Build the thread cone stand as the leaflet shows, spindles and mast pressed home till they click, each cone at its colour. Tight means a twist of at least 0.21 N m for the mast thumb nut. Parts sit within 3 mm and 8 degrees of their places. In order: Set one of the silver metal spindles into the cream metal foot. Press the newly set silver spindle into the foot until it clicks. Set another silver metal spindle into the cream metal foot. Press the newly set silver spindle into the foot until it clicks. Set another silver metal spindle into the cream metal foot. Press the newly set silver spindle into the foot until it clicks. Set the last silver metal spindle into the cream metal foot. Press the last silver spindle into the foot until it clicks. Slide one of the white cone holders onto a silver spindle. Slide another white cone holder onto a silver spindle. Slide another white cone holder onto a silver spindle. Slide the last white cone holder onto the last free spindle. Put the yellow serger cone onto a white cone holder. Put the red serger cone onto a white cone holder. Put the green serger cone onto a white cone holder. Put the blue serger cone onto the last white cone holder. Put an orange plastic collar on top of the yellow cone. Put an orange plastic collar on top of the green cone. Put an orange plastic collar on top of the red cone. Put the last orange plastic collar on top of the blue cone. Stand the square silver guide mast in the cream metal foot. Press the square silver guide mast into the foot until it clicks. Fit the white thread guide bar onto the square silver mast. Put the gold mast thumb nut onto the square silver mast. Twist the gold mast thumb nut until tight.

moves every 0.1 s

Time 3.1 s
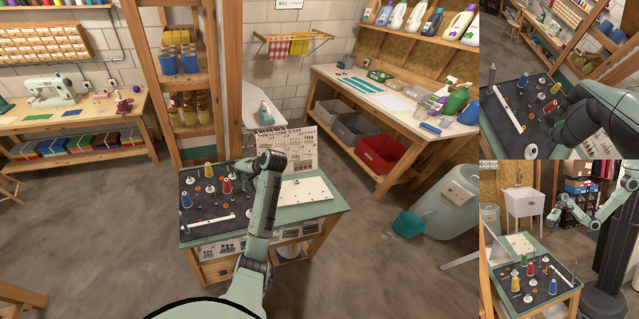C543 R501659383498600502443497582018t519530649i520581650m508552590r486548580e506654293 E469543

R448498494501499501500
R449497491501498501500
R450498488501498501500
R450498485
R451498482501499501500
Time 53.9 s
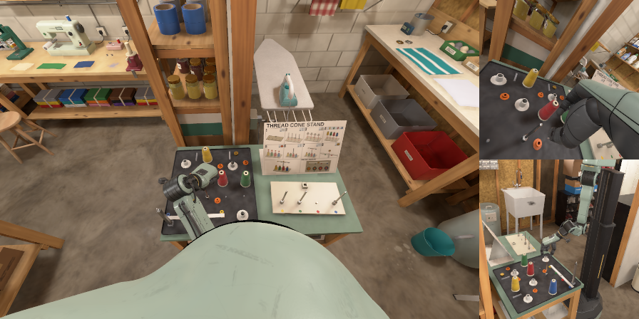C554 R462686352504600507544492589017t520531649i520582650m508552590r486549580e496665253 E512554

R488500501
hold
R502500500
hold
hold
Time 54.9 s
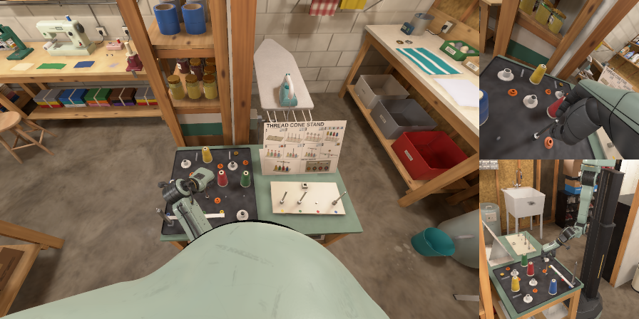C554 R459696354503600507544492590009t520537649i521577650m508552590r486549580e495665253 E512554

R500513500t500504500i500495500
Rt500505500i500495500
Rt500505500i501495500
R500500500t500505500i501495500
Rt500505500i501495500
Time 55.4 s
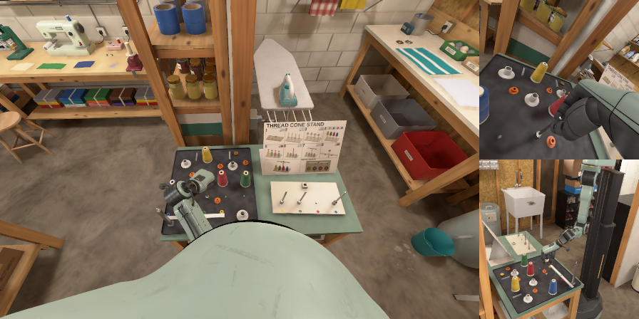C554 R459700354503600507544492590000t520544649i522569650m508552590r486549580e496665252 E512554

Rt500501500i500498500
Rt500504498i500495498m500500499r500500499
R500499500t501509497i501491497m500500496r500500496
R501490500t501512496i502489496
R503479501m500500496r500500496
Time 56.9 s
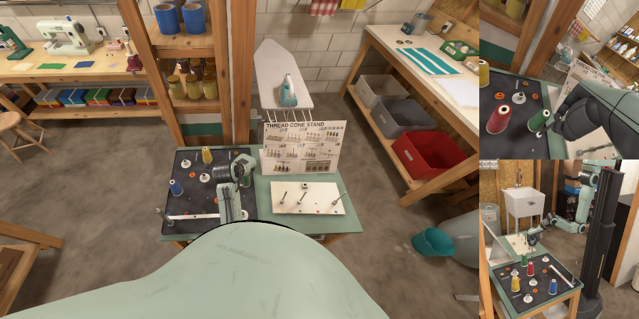C554 R506683363503600506554493584000t519545648i522567650m508553577r486551568e500665254 E512554

R551498503500505499500
R551497501501505499500
R551497499501505499500
R551497498500505499500
R551498496500505499500
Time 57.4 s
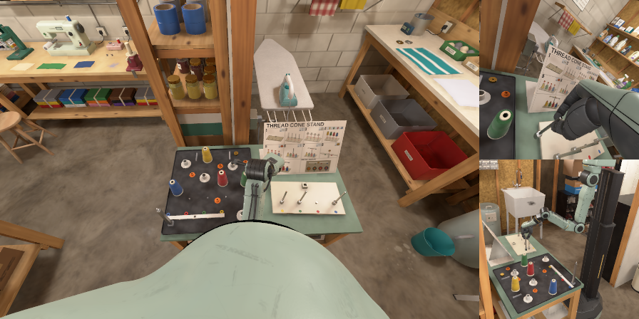C554 R534682362504600506561493579000t519545649i522567650m508554576r486551568e503665256 E512554

R551498495500505499500
R551498493500505499500
R550497491500505499500
R549497489500505499500
R549497488500504499500
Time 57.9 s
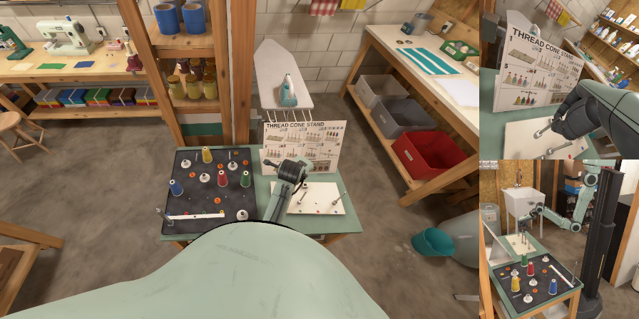C554 R562681357504600505568493573000t519545649i522567650m508554576r486551568e508664259 E512554

R550499486500504499500
R549500485500505499500
R548502483500504499500
R547505482500504499500
R542510483500504499500
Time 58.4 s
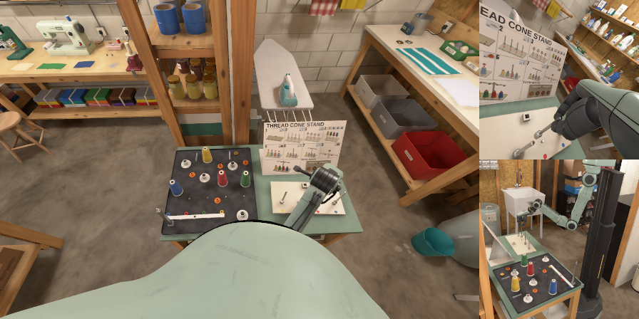C554 R587682349505600505573493568000t519545649i522567650m508554576r486551568e515663261 E512554

R535516485500503499500
R522521490
R509521495
R501513499
hold
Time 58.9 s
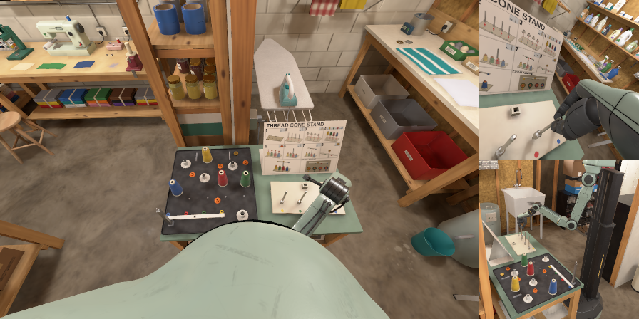C554 R597691344506600505574493567000t519545649i522567650m508554576r486551568e517663260 E512554

hold
R500500500
hold
R500501500
R499501500
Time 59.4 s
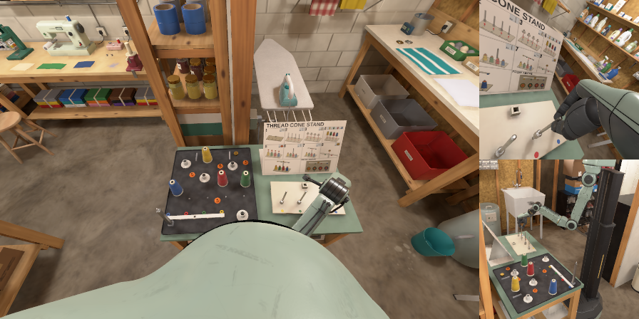C554 R597692344506600505574492567000t519545649i522567650m508554576r486551568e516663260 E512554

R498502500
R499502500
hold
R500500500
hold
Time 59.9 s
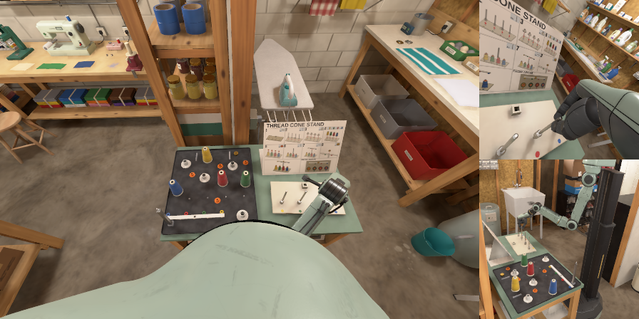C554 R597692344506600505574492567000t519545649i522567650m508554576r486551568e516663259 E512554

hold
hold
R500500500
R500501499
Rt504512496r500501500
R500501500
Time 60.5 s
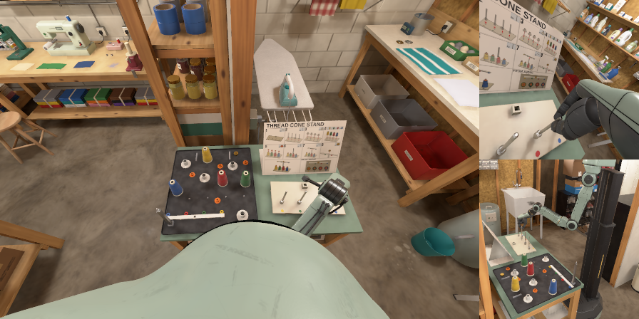C554 R597693344506600505574492567000t520545649i522567650m508554576r486551568e516663259 E512554

R500502500
R500504500
R500505500
R500504500
hold
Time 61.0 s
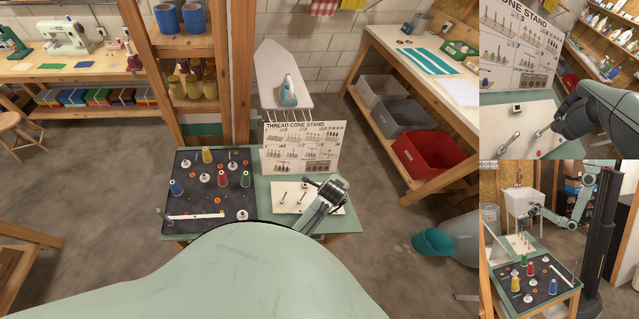C554 R597695344506600505574492567000t520545649i522567650m508554576r486552568e516664259 E512554

hold
hold
R500503500t501506498i501495498
R500506500t499500500i500499500
Rt500499500i500501500
hold
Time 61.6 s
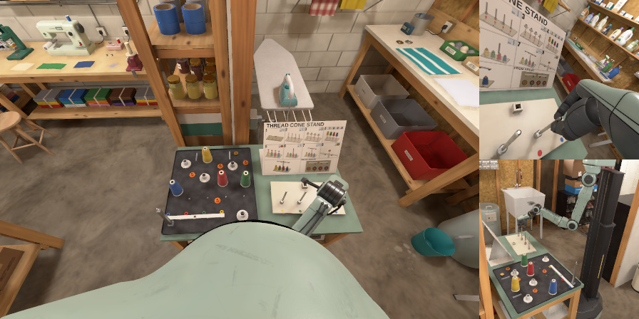C554 R597696344506600505574492567000t520544649i522568650m508554576r486552568e515664258 E512554

R500498500t501499500i500501500
R499495500
R499490499t500495500i499505500m500500501r500500501
R498486498t500492500i499508500m500499506r500498505
R494485494t499490500i498511500m500499505r500499506
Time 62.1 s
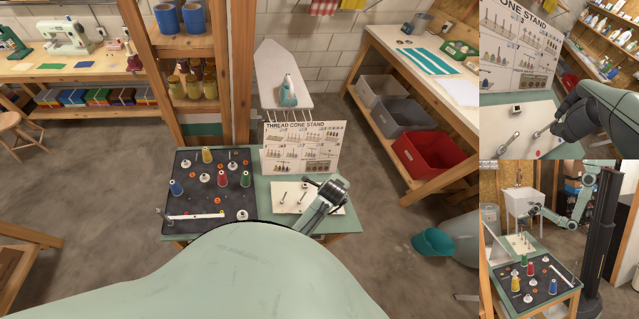C554 R597692343506600505574492566005t520539649i521573650m508553578r486551569e515664259 E512554

R490486491t499490500i498510500m500499509r500499506
R489492491r500499506
R491499492t500496500m500500506r500498505
R496504496r500498504
R499506499
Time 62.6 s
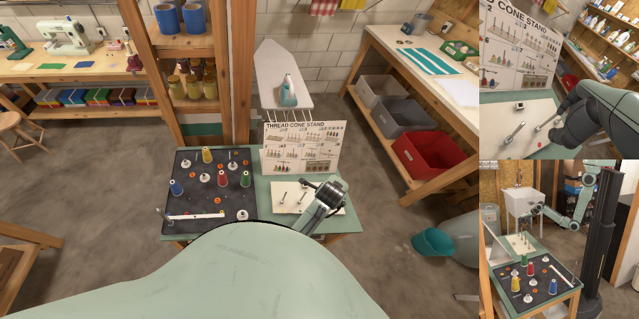C554 R592689339506600505574492567020t519529649i520583650m508552588r486549579e512664256 E512554

R500508500m500500501
R500509500
R499511499
R499512499
R499512500i500501500
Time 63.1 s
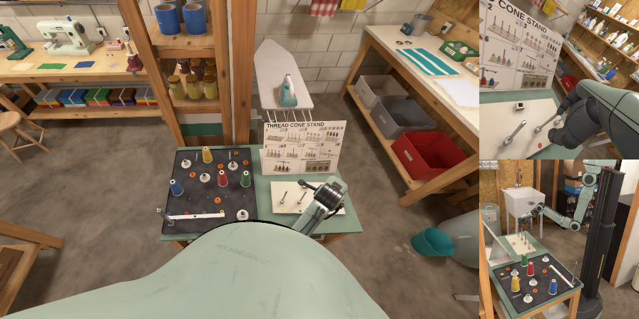C554 R593691340507600507574490566020t519529649i520584650m508552589r486548580e512665255 E512554

hold
R499511499
hold
R499508499t500498500i500502501
R498495500t500494500i500506501
R495482503i500507500
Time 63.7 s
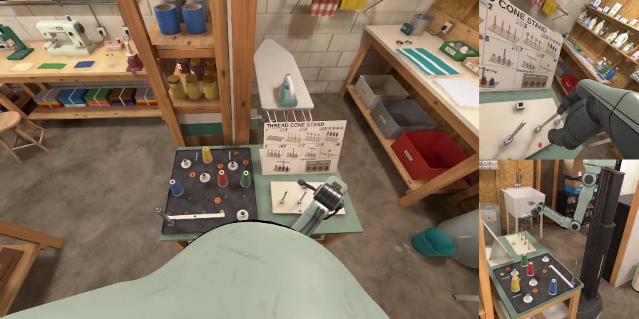C554 R592690339507600506574491566024t519527649i520586650m508552589r486548580e512665255 E512554

R483475512500500502500
R467479520502500503500i499501500
R458489525503500504500i500499500
R456498526503500504500
R456504527503500504500
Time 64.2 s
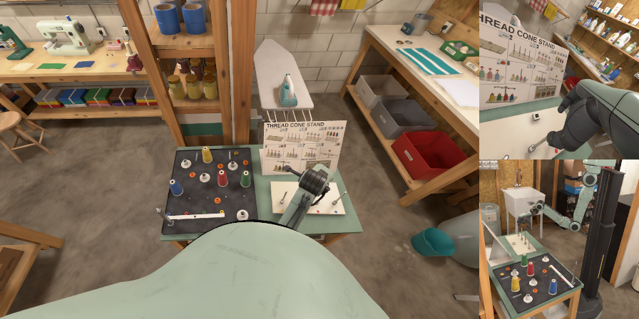C554 R577682349503600509575492566029t519523649i519590650m508552589r486548580e510664257 E512554

R457506527503500504500
R457508526504499504500
R457509526504499504500
R457510526504500505500
R457510527504500505500
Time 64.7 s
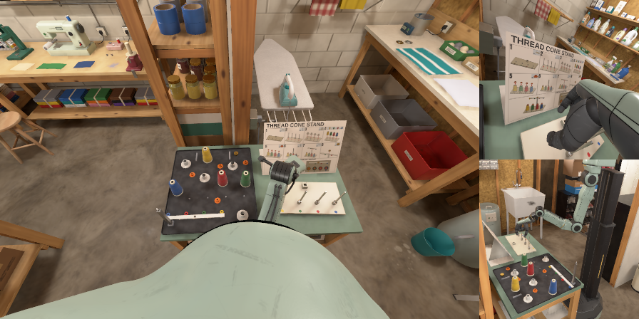C554 R553686364496599515575493566029t519523649i520590650m508552589r486548580e506665258 E512554

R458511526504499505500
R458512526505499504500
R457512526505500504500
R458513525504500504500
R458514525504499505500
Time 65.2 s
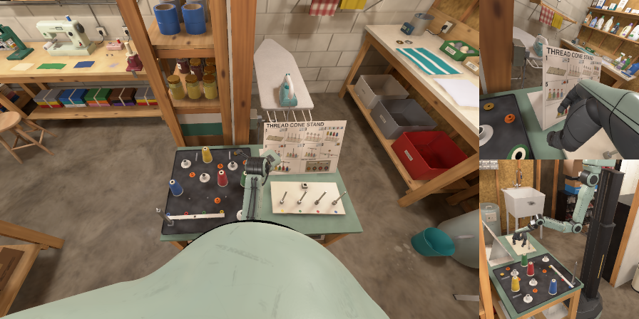C554 R528692379489597522576494565029t519523649i520590650m508552589r486548580e503664262 E512554

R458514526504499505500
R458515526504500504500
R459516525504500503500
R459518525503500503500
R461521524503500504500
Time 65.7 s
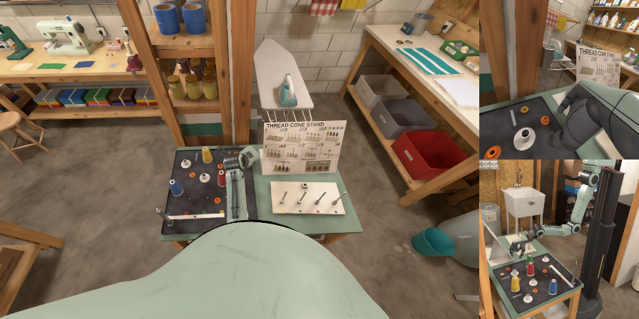C554 R503702395482594529576495565029t519523649i520590650m508552589r486548580e499662271 E512554

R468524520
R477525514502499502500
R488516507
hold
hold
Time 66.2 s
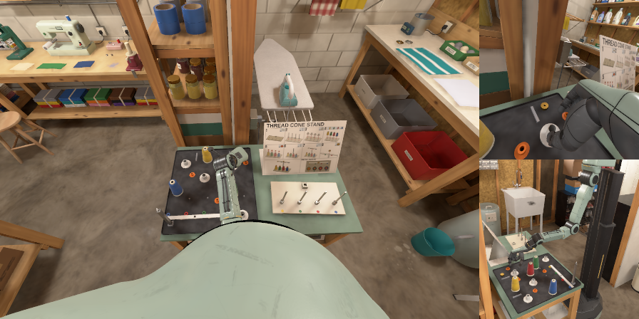C554 R492711402479593531576495565029t519523649i520590650m508552589r486548580e497660276 E512554

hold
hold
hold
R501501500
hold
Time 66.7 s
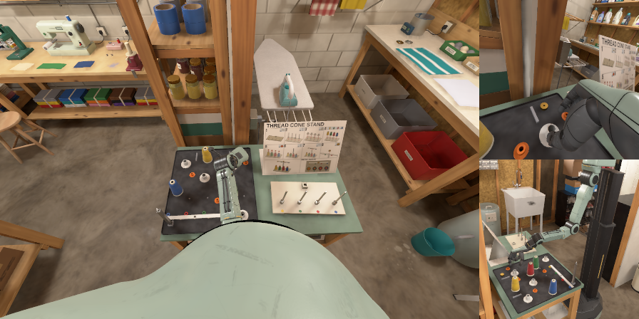C554 R492711402479592531576495565029t519523649i520590650m508552589r486548580e497661276 E512554

R501500500
hold
hold
R499510502t500502500i500499500
R497520503t500506500i500495500
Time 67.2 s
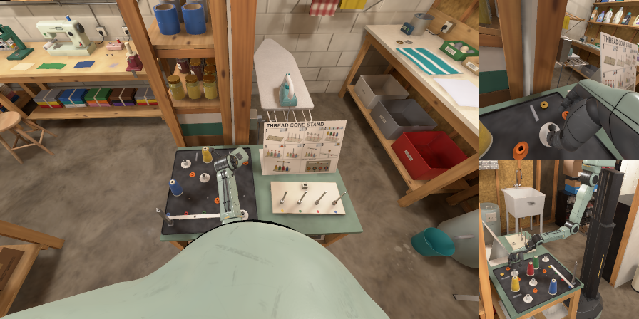C554 R492714403479593531576495565028t519524649i520589650m508552589r486548580e497660276 E512554

R497521502t500509500i500492500
R498518502t500511500i501490500
R499513501t500511500i501489500
R500509500t500509500i501489500
R500505500t500503499i500496499
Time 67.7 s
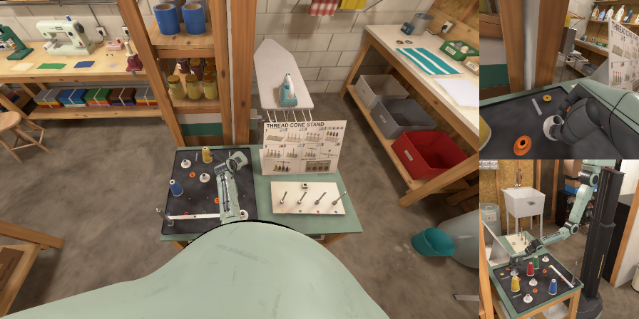C554 R491722403479592532576495565009t520537649i521577651m508552589r486548580e496660278 E512554

Rt501508497i501492497m500500497r500501497
R500503499t501514495i502487495m500500496r500500496
hold
Rt501514496i502487496m500500496r500500497
Rm500500496r500500497
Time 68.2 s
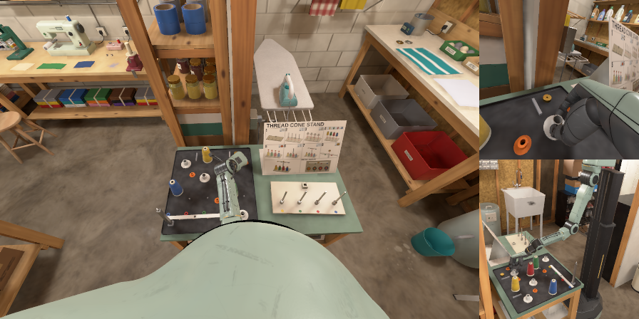C554 R491722403479592532576495565008t520538648i521576649m508552584r486548575e496660278 E512554

R501499500m500500496r500500497
R501490499m500500496r500501497
R503478498m500500496r500501497
R511467494
R520461489m500501497r500501497
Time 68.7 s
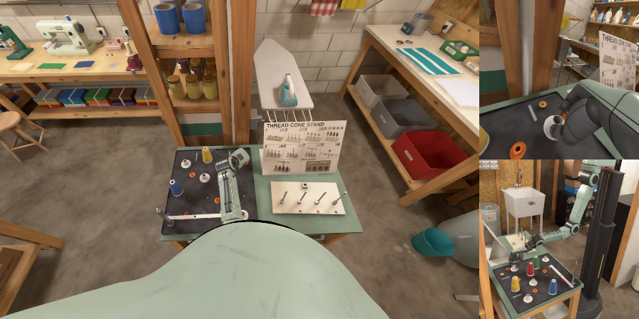C554 R494714402479592532576495565008t519538648i521576649m509552578r486549570e497661275 E512554

R529462484
R536466481
R540472479m500501499r500502499
R542475477
R544478476
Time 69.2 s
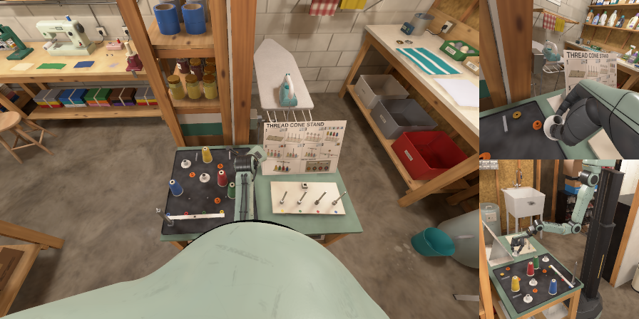C554 R513696391478592532576495565009t519538648i521576649m509554576r486552568e502663265 E512554

R545480475
R546482475
R546484476500501499500
R546486475
R546487475
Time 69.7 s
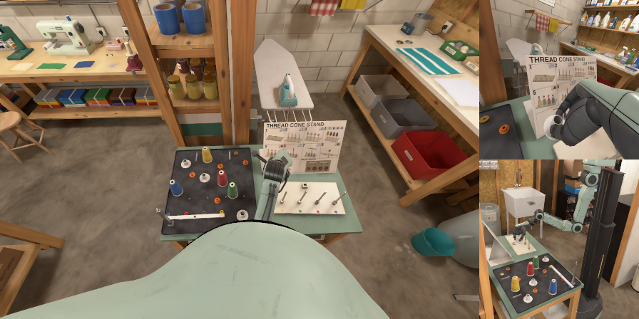C554 R540685375479592532576495565009t519538648i521576649m509554576r486552568e505665258 E512554

R547487475
R547488475
R547489475
R547490474
R547490474
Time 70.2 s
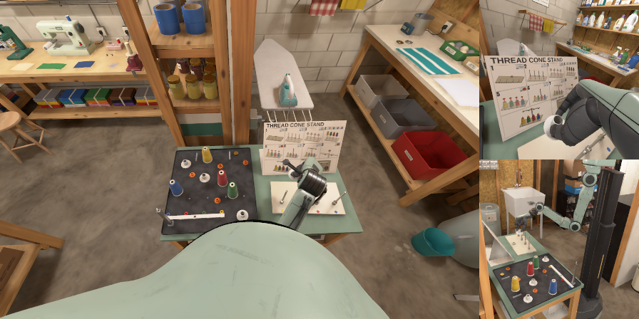C554 R566679361479592532576495565009t519538648i521576649m509554576r486552568e510664257 E512554

R547491475
R547494475
R547497475
R545502475
R541507478
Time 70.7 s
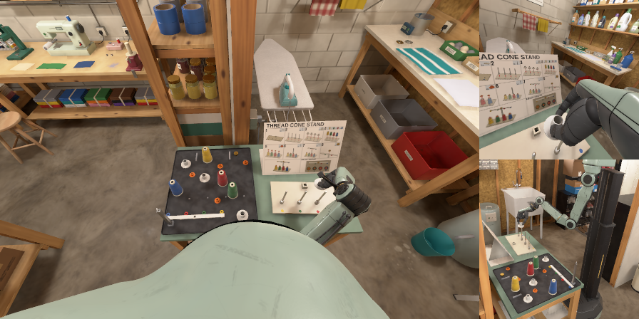C554 R592678347479592532576495565009t519538648i521576649m509554576r486552568e520663259 E512554

R528514485
R515517492
R505512496
R500504499
hold
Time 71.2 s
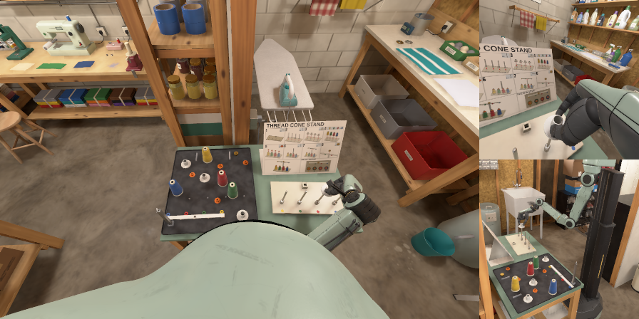C554 R598683343479592532576495565009t519538648i521576649m509554576r486552568e522663258 E512554

R500500500
R500503500
R499514500499500502500
R499528501499500503500
R499540501500500502500
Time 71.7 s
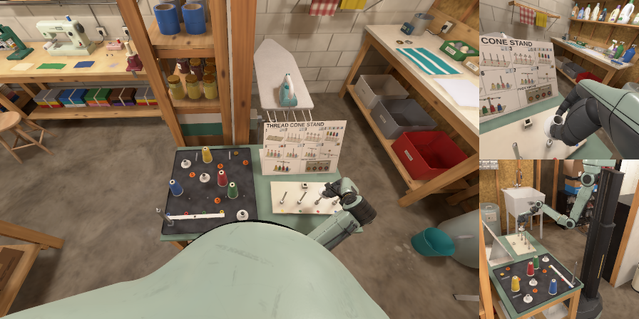C554 R598692344476592531576498565009t519538648i521576649m509554576r486552568e521663258 E512554

R500546500
R500545499
R499540499
R500532500
R500524500
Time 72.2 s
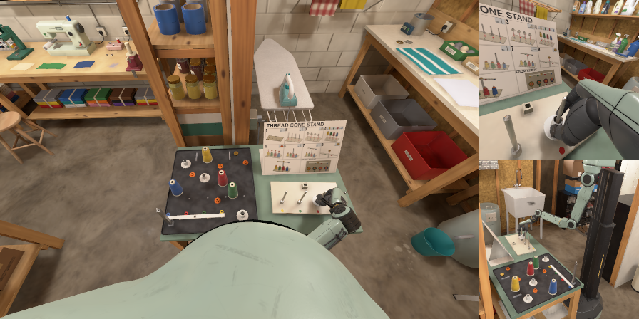C554 R598713344476592531576498565009t519538648i521576649m509554576r486552568e519663256 E512554

R500518500
R500515500
R500510500
R500506500
hold
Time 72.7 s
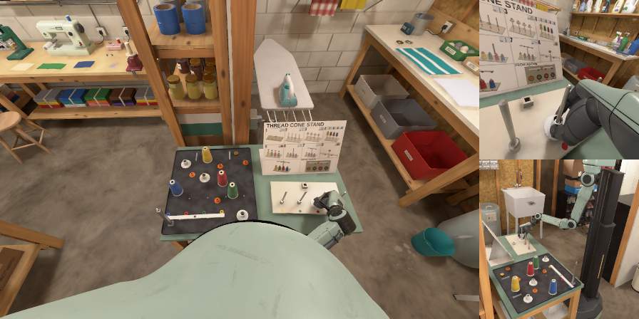C554 R598719344476592531576498565009t519538648i521576649m509554576r486552568e519663256 E512554

hold
R500501500500501500500t502510497i502490497
R500501500500502500500t501503499i501497499
R500500500500502500500t500499500i500501500
R499499500500502500500
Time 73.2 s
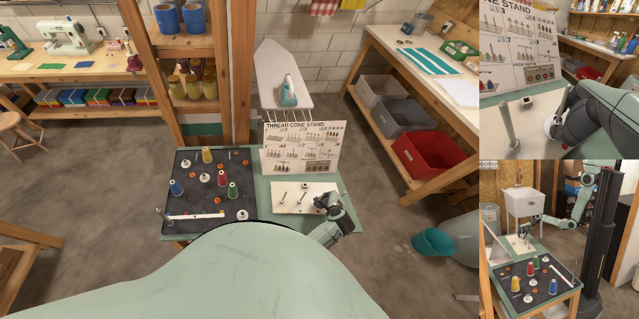C554 R598719344477592532578498563011t519536648i521577649m509554576r486552568e518664256 E512554

R499498500500503500500i499501500
R500495500t500499500
R500484500500501500500t500497500i499503500
R499471500t500491500i499508500m500499504r500498503
R495459501t500489500i499511500m500498508r500497507
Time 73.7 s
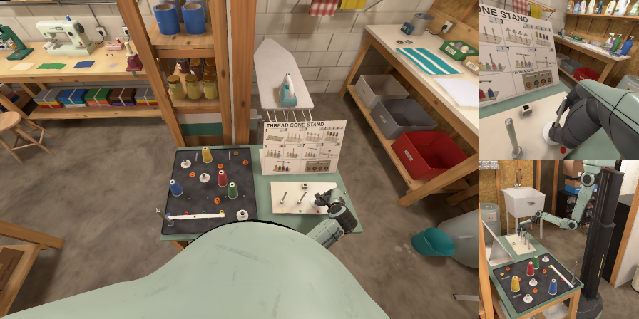C554 R597710344478592533579497561020t519530648i520583649m509553578r486551569e517664255 E512554

R491452502t500491500m500498509r500497508
R484451504m499500507r500499507
R476454506499501501500m499500506r500500505
R466461509r500500503
R458469511500501500500
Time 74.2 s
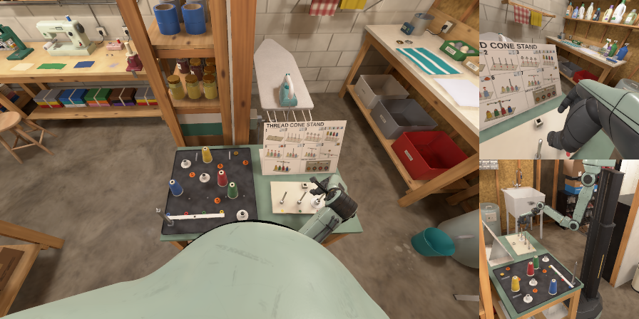C554 R584685347479592533581497559029t519523648i520590649m508552589r486549579e513664255 E512554

R452480512
R449489513500501501500r500500501
R448496514500502501500
R448501514
R448504513501501500500
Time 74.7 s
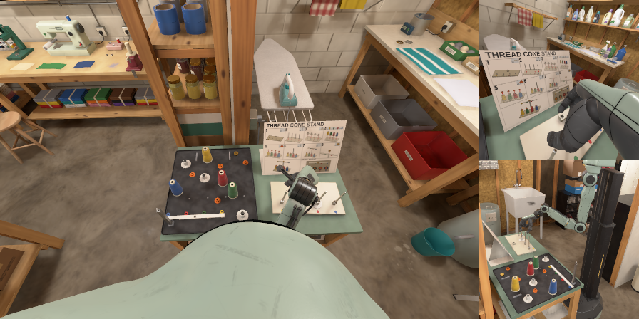C554 R556682354481592533583497556029t519523648i520590649m508552589r486549580e504665248 E512554

R448505513501502500500
R448506513500502501500
R448505513500502501500
R448506513500502500500
R448506514500501500500
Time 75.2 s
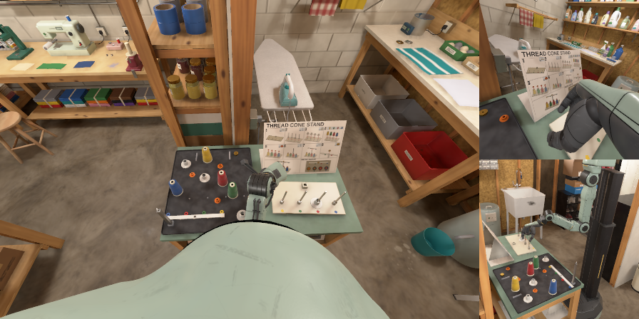C554 R527685362484593534585496552029t519523648i520590649m508552589r486549580e501666243 E512554

R448505514500501501500
R449506513500502501500
R449507513500502501500
R449508513500502501500
R448509513
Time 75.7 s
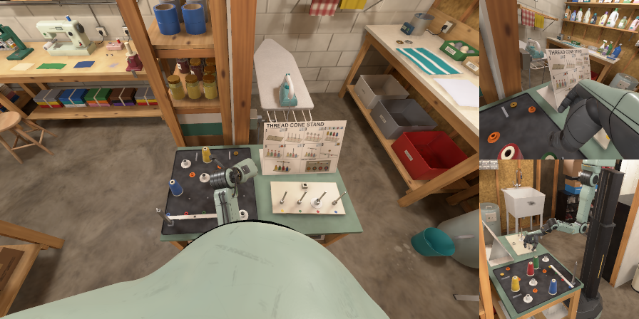C554 R499689369485592536588496548029t519523648i520590649m508552589r486549580e500665250 E512554

R448509513500501500500
R449511513499502500500
R450512513
R451514513500501501500
R451517512500502501500
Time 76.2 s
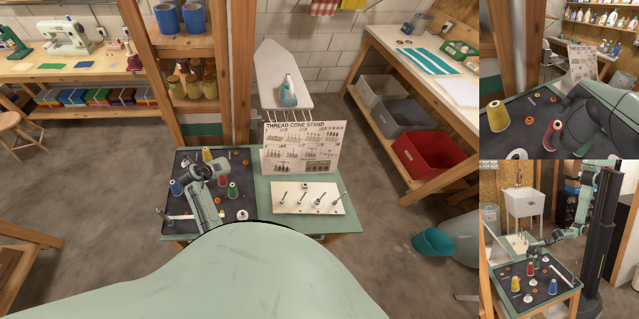C554 R471696377487592536589495544029t519523648i520590649m508552589r486549580e493664263 E512554

R453522512
R457526511500501500500
R467531508
R479531505
R491520502
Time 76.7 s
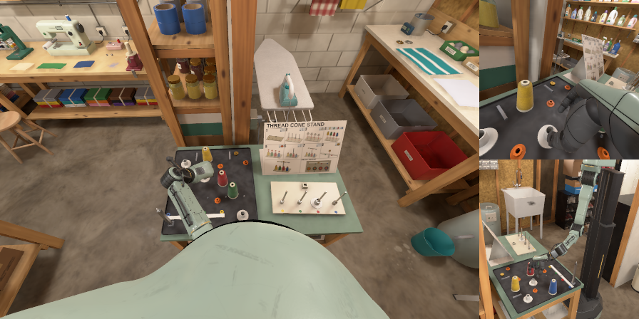C554 R453711382489592536590494543029t519523648i520590649m508552589r486549580e483660272 E512554

hold
hold
hold
R500511502t500501500
R499521504t500505500i500496500
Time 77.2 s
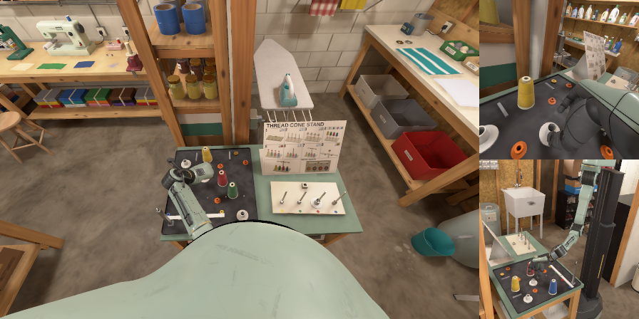C554 R453713382488592536590495543029t519523648i520590649m508552589r486549580e482660273 E512554

R499522504t500508500i500493500
R499518503t500510500i500490500
R500513501t500510500i501490500
R500508500t500509500i501490500
R500505500t500499500i500498500
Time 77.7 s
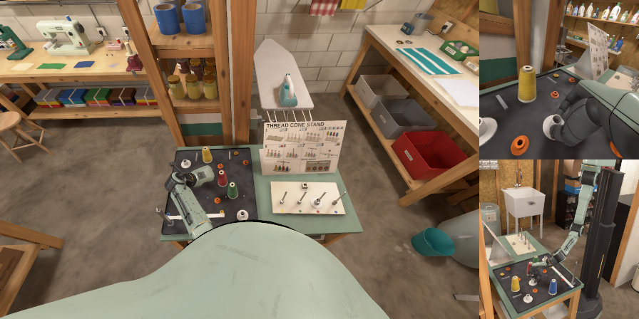C554 R452722383488592536590495543009t519537649i521577650m508552589r486549580e481659275 E512554

Rt501502499i501496499m500501499r500500499
Rt501508497i501491497m500500497r500500496
Rt502514496i502487496m500500496
Rt501512497m500500496r500500496
Rt501512497m500500496r500500497
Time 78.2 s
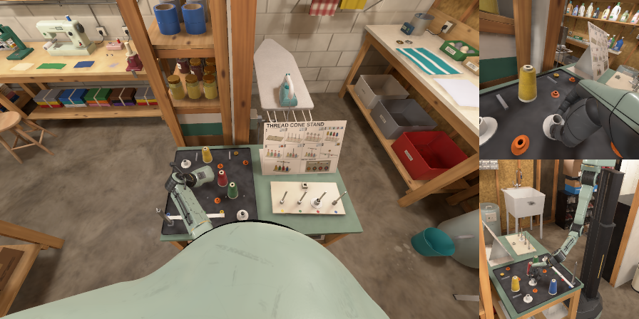C554 R452723383488592536590495543008t520537648i521575649m508552584r486549575e481659275 E512554

Rm500500496r500500497
Ri502488497m500500496r500501497
Rm500500496r500501497
hold
Rm500500497r500501497
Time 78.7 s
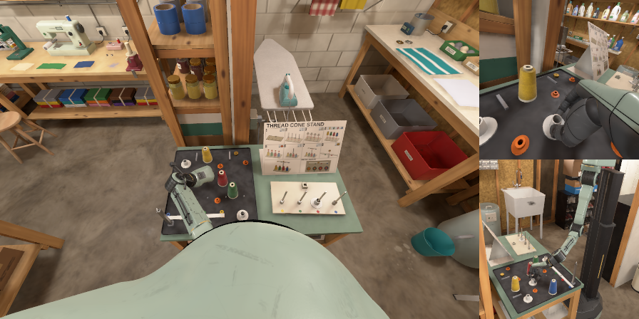C554 R452723383488592536590495543008t520537648i521575649m508553579r486550571e481659275 E512554

hold
Rm500501498r500501497
hold
R500494499
R500483499
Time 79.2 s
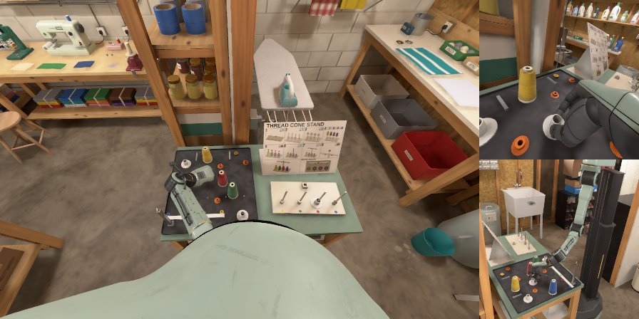C554 R452721383488592536590495543008t520537648i521575649m508553576r486551567e481659275 E512554

R503472499
R506463498
R513458496499500500500
R521457494
R529460492500499500500
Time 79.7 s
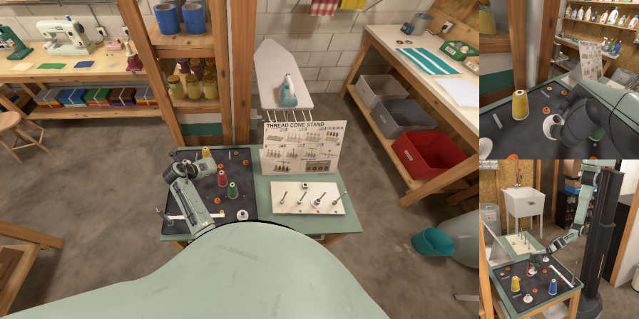C554 R459699381487593536590496544008t520537648i521575649m508554576r486551567e485661271 E512554

R535465489
R541471488
R545478487500499499500
R547484486
R548488485500499499500
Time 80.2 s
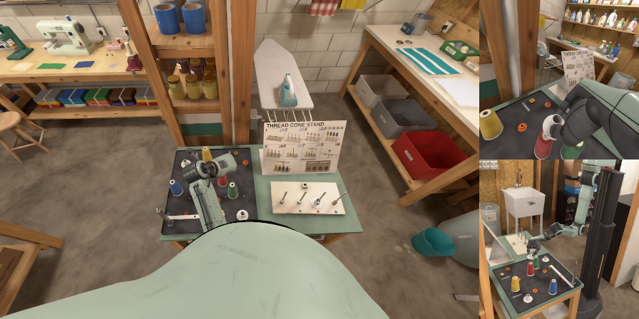C554 R483686373486593535589496546008t520537648i521575649m508554576r486551567e494664261 E512554

R549489485500499500500
R549490485500499500500
R548490485500499499500
R548490485500499499500
R549490485501499499500
